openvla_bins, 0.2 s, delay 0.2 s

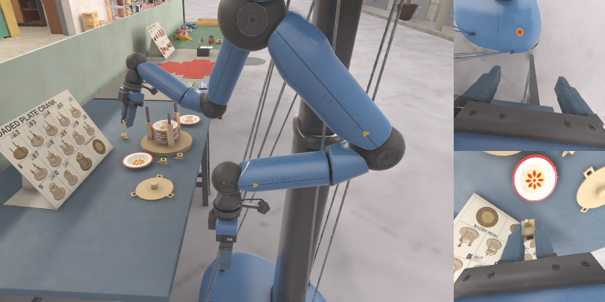R -383 -113 1176, -25 92 29, 75 37 -55, 22. L 0 254 797, -1 87 50, -6 50 -86, 94. Base. Camera 681, 1 -87 -50

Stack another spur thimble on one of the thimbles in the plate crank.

138 94 153 121 172 162 42 128 128 128 128 128 128 255 128 128 128
